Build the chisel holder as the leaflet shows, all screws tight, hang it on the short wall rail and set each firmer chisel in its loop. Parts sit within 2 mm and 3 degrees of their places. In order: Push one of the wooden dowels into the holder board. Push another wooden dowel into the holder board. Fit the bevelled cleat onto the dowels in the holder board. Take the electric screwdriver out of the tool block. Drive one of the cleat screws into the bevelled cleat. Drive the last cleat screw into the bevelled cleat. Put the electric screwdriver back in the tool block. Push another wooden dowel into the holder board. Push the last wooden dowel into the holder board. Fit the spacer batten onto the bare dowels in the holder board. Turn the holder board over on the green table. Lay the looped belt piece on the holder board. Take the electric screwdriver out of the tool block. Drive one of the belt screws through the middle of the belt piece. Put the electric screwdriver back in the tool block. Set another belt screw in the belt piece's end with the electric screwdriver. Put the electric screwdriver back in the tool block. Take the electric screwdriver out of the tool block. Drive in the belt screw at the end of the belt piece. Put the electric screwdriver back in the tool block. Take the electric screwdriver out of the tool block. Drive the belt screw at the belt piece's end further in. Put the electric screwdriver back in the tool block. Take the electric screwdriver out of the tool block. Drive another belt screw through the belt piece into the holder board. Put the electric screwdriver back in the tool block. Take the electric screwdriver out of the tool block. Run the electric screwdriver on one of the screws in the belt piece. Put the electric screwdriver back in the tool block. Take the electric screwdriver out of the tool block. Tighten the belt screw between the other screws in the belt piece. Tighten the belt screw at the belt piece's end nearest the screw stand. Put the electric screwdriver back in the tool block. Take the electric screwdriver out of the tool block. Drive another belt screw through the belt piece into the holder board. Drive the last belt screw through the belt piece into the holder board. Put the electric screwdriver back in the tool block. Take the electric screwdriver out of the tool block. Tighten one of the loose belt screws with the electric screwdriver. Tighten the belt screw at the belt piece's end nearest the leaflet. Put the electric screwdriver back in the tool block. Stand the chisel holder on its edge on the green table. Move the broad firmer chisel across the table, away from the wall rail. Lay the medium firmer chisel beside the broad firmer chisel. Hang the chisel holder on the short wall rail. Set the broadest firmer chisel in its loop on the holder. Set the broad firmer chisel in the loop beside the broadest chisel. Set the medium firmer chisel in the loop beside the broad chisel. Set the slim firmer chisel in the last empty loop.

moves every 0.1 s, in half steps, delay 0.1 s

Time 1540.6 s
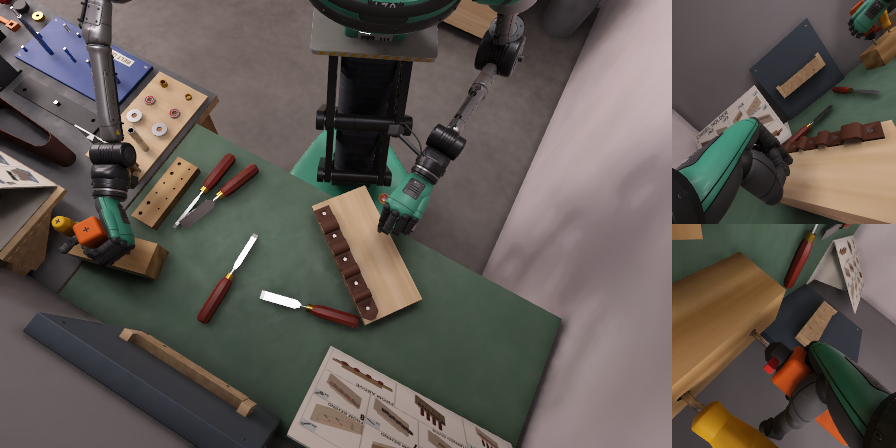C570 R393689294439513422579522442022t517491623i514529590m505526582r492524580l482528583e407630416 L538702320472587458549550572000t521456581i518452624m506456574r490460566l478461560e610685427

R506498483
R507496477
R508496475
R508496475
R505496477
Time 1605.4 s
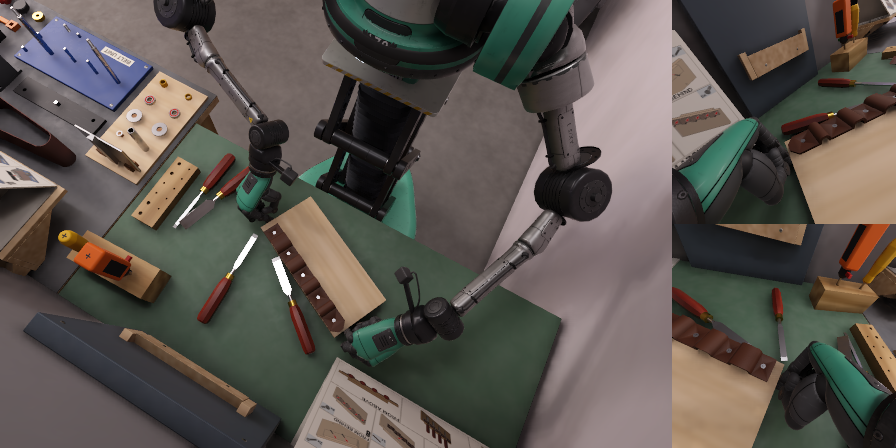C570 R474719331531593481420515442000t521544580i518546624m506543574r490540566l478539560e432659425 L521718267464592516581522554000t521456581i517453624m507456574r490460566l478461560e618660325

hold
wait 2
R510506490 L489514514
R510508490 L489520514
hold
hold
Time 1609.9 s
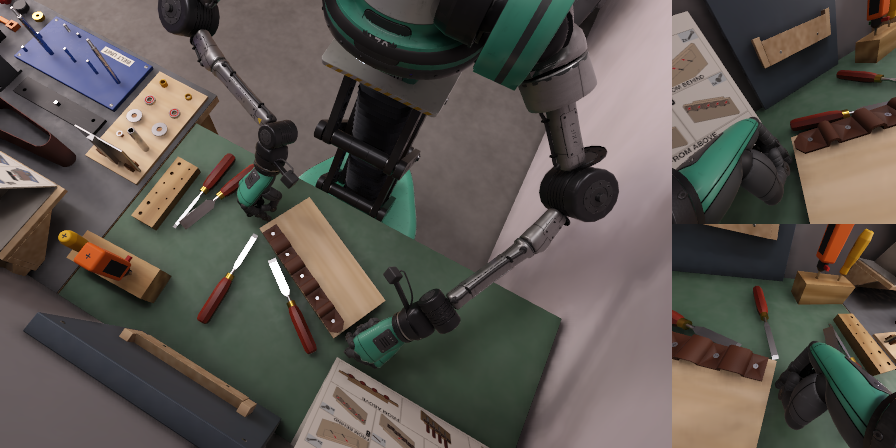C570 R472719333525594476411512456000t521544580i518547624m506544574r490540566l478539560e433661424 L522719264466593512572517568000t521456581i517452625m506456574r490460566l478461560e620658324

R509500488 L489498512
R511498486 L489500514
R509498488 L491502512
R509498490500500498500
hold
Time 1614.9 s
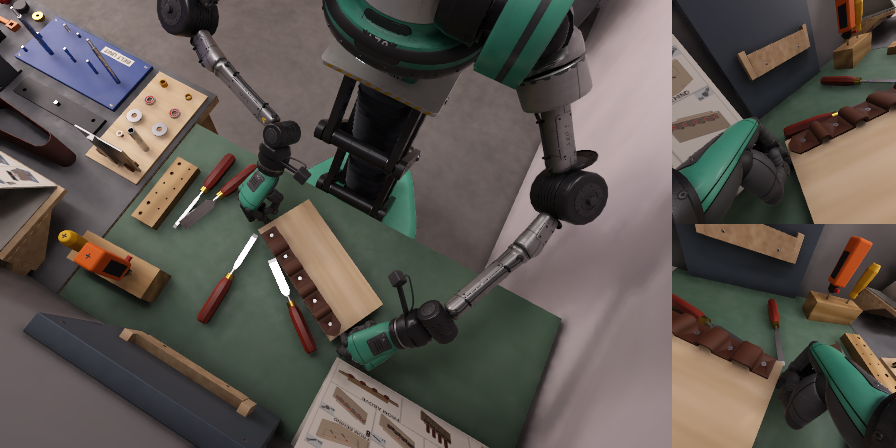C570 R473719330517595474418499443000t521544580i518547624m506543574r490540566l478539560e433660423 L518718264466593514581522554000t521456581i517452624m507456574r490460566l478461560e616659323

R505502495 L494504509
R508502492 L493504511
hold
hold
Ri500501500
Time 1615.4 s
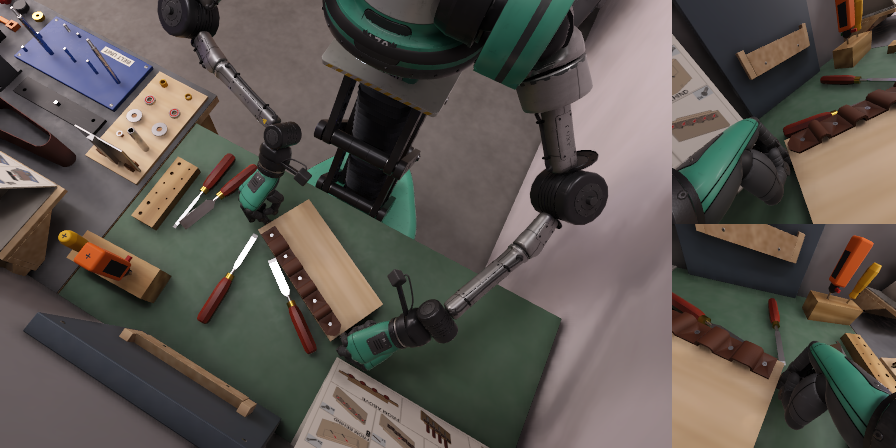C570 R473719330517595475418499443000t521544580i518547624m506543574r490540566l478539560e433661423 L519719264466593513581522554000t521456581i517452624m507456574r490460566l478461560e616659323

hold
hold
R506496493 L491496510
R504490493 L491490510
hold
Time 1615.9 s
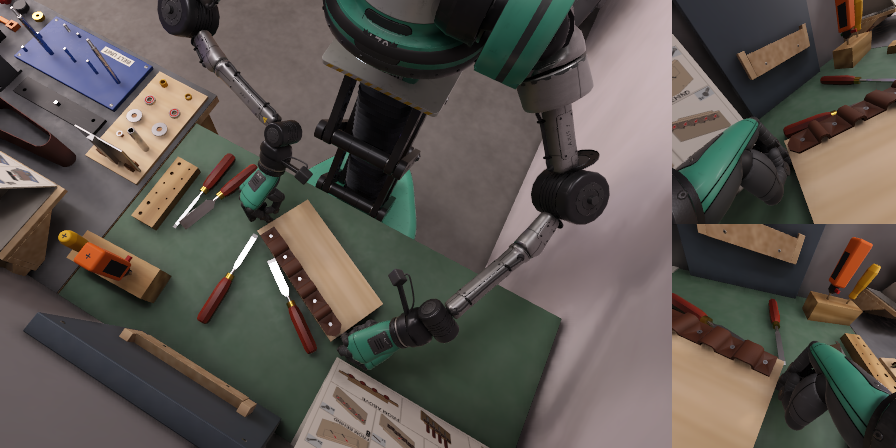C570 R474718330517595475418499443000t521543580i518545624m506544575r490540566l478539560e433661423 L519718265466593513581521554000t521456581i517452624m507456574r490460566l478461560e616659323

L492498508
L491502510
hold
hold
hold
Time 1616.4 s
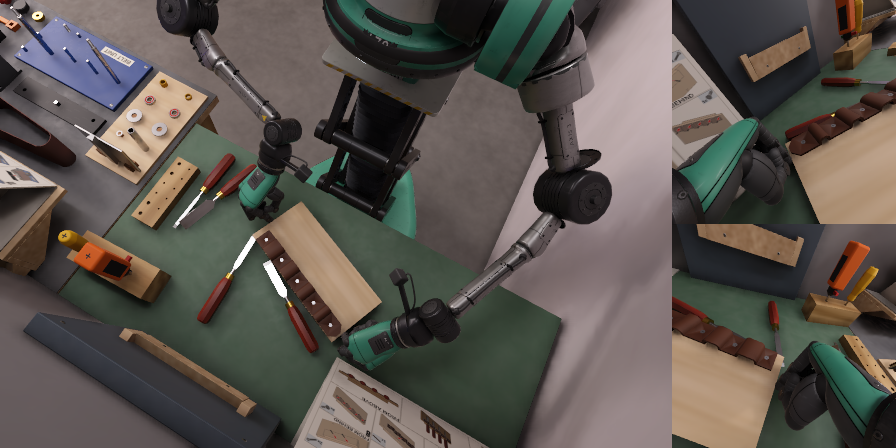C570 R474717330517595475418499442000t521543580i518545623m506544575r490540566l478539560e433660423 L519717264466593513581522554000t521456581i517453624m507456574r490460566l478461560e617658323

hold
R504514491 L490514510
R504520491 L490520510
R504520491 L491520512
R504514491
hold
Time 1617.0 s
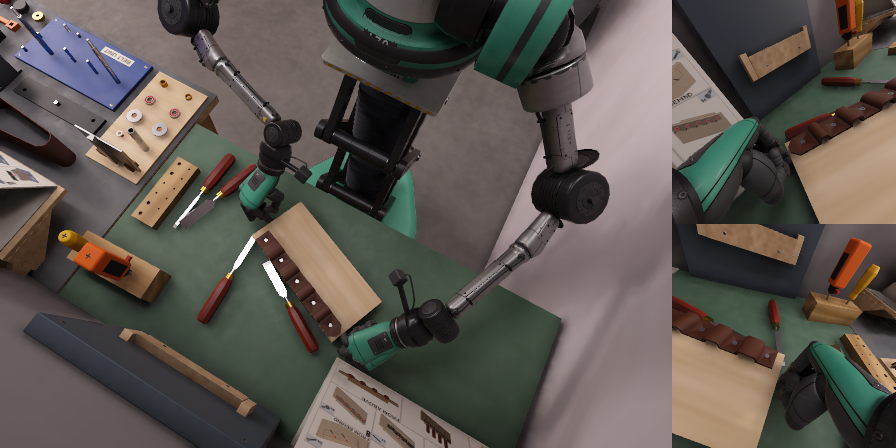C570 R473718330517595475418499442000t521543580i518544623m506544575r490540566l478539560e433661423 L519718264466593513581522554000t521456581i517453624m507456574r490460566l478461560e616659323

hold
R507506487 L486510515
R510506482 L483508519
R513506478 L480508524
R516506475e510506476 L477508528
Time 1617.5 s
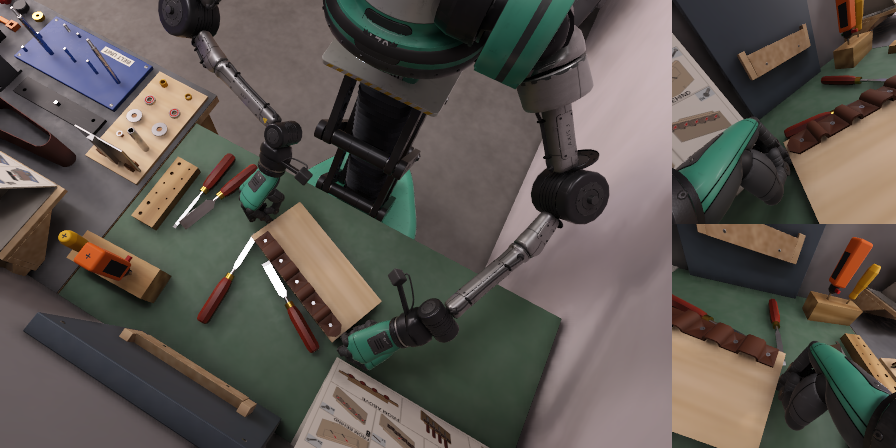C570 R474718330517595475418499443000t521543580i518545623m506544574r490540566l478539560e434661423 L519718264466593513581522554000t521456581i517453624m507456574r490460566l478461560e616659323

L477510528
R499502496500500500500 L499502496500500500500
hold
hold
hold
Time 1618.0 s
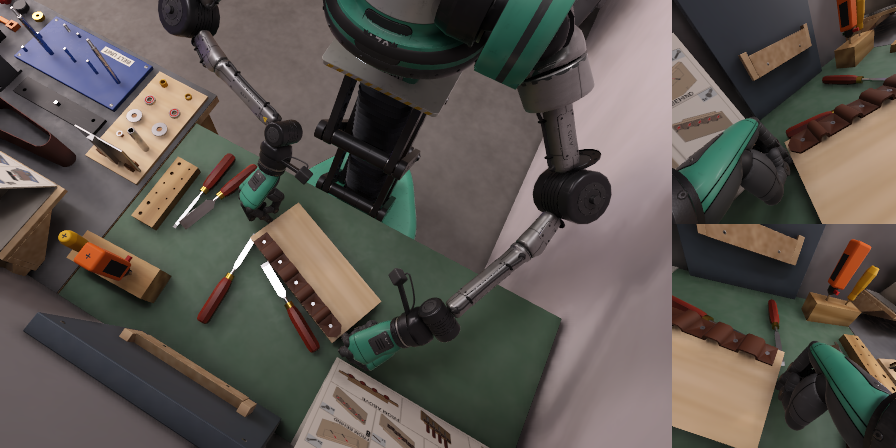C570 R473718330516596475418499443000t521543580i518545624m506544575r490540566l478539560e433661423 L519718264467594511581522555000t521456581i517453624m507456574r490460566l478461560e617659323

hold
R494502507 L503502495
R488504516 L509504486
R489504514i499502501 L508502483
Ri499504502
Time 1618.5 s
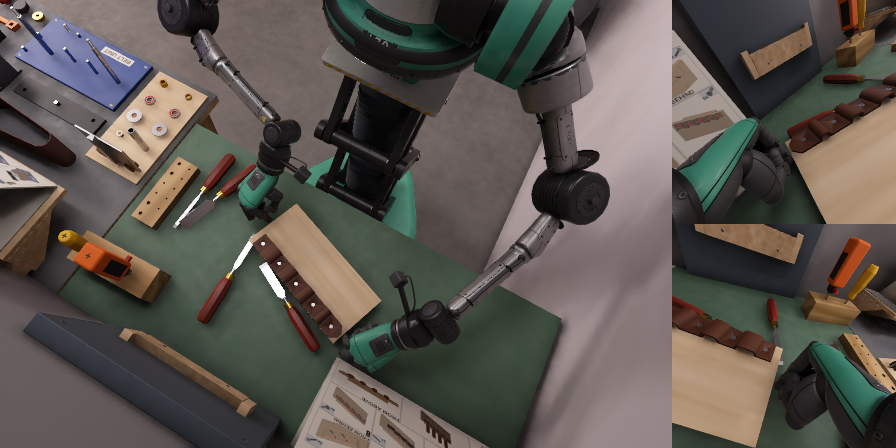C570 R472718331516595475418499443000t521544580i518545623m506544574r490540566l478539560e433660425 L520718262467593512581522555000t521456581i517453624m507456574r490460566l478461560e616659323

Ri500502501 L502498499
Ri500501500
hold
hold
R499468498 L500472500
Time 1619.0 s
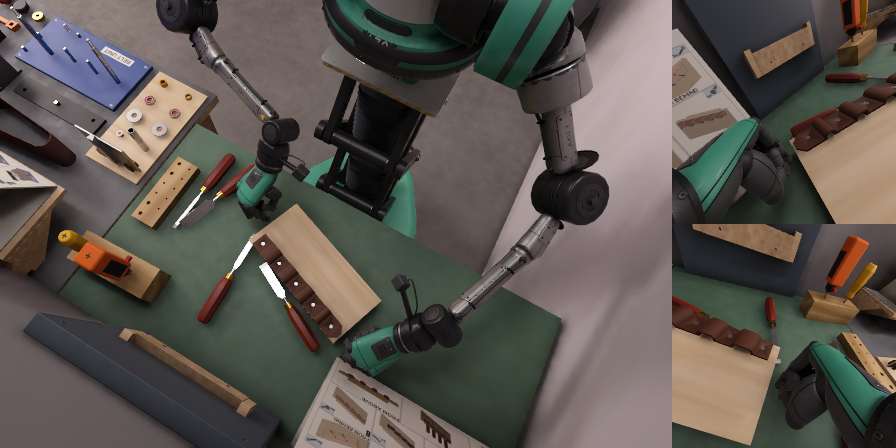C570 R472719332516596475418499443000t521544580i518547624m506544574r490540566l478539560e433660425 L521718261466593512581522555000t521456581i517453624m507456574r490460566l478461560e616659323

R497438493502498500500 L497444503500500498500
R504432472503496503500 L482434514502496492500
R512448447507494504500e506496440 L467446529506492485500
R516460430509492506500e514500421 L454456539508490481500
R516464424511490507500 L449462544509490479500
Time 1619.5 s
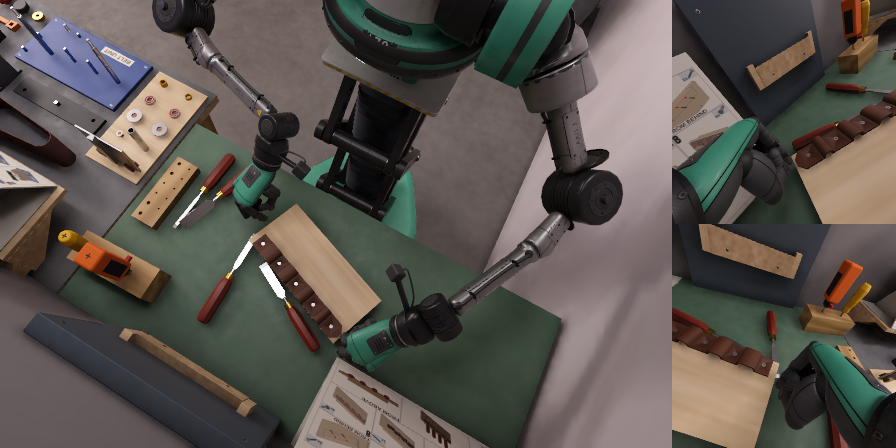C570 R473707327515596478419499441000t521544580i517548624m506544574r490540566l478539560e432658419 L517707265471595512580517557000t521456581i517453624m507456574r490460566l478461560e618654320

R516468424511490507500 L446464547509488479500
R515466427509492506500 L449466544507488479500
R510478455 L467478527
R506490485501498502500 L487490511501498494500
L500498502
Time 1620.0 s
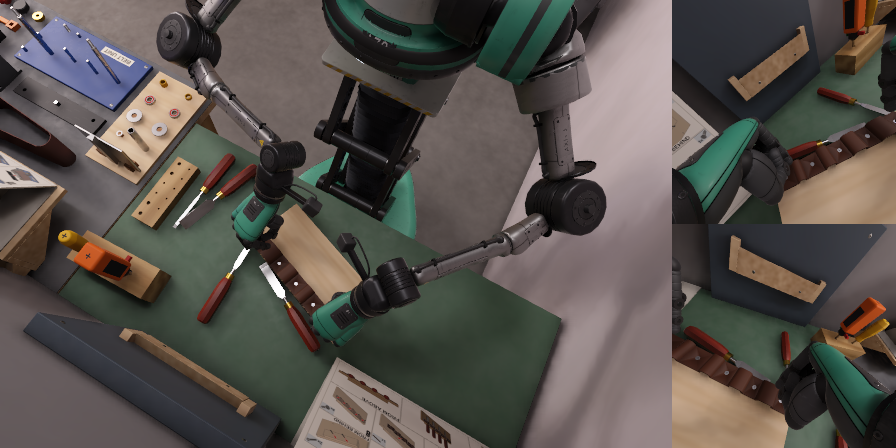C570 R476699309512598487424501435000t521544580i517548624m506544574r490540566l478539560e438658400 L506699275486598516576500565000t521456581i517453624m506456574r490460566l478461560e610654316

hold
hold
R498502500
Lt500500502i500497501
R500500500 Lt499502517i498482504
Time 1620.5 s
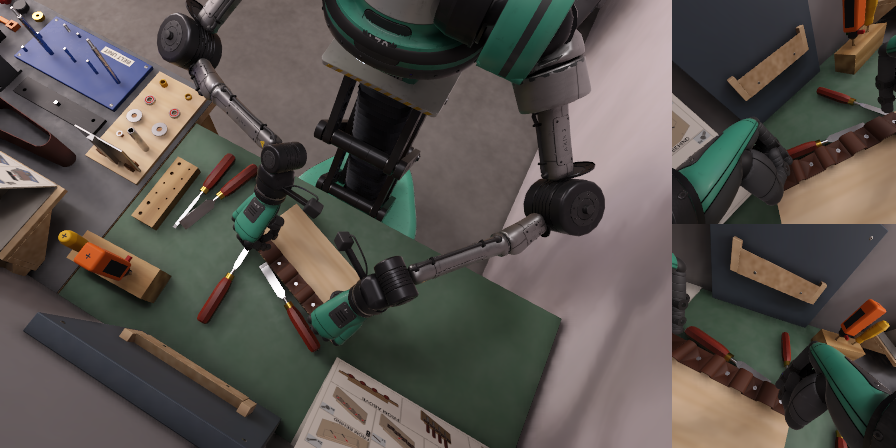C570 R476699309511599487424500435000t521544580i517548624m506544574r490540566l478539560e438658400 L506698275487598516576499565000t521456581i517452624m506456574r490460566l478461560e609654316

Lt496519538i497462504
Lt495542539i498453499
Lt495551523i500461495l501500500
hold
Lt499517498
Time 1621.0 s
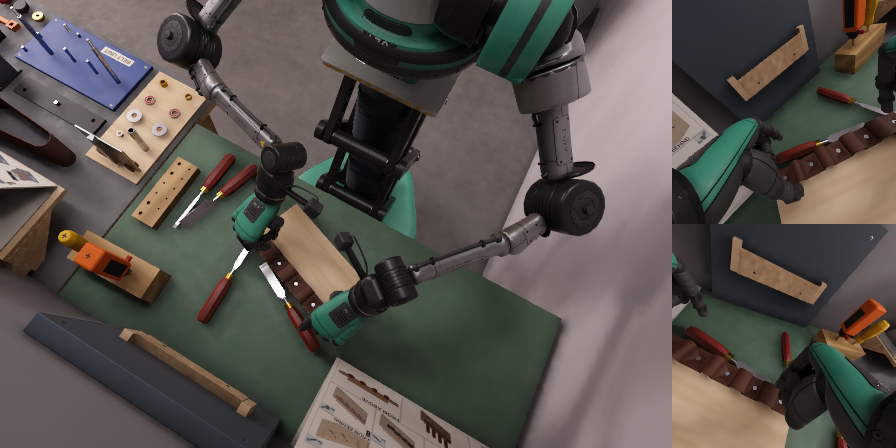C570 R476699309511599487424500435000t521544580i517548624m506544574r490540566l478539560e438658400 L506698275487598517576499565059t515502625i515398625m506456574r490460566l478461560e609654316

Lt500506498
hold
Rt500501502i499503501
Rt499498518i498517504
Rt496481538i497538504
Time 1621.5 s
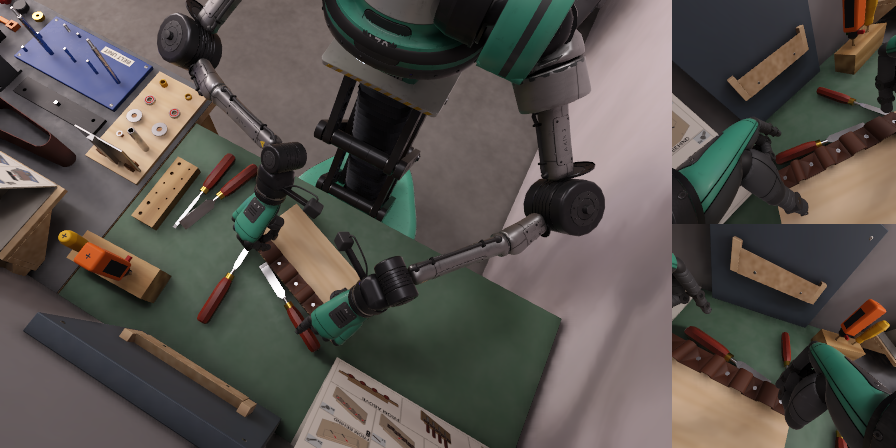C570 R476699309511599487424500435000t521544582i517550625m506544574r490540566l478539560e438658400 L506698275487598517576499565072t515512623i515394624m506456574r490460566l479461560e609654316

Rt495458539i498548499
Rt495449522i500539495l501500500
Rt498464506
Rt500483499
Rt500494499
